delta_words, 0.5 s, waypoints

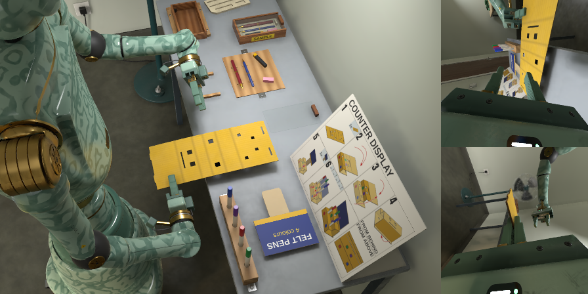R -144 1235 731, -24 1 97, -8 -100 -1, 2. L -62 1126 937, 24 33 -91, 18 91 38, 45. Base. Camera 1268, 0 82 57, 100 0 0

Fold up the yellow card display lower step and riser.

R left 2 up 68 away 28 tipaway 3 cw 10 tipright 8 close 2 L right 18 up 2 away 12 cw 5 tipleft 2 B500501500
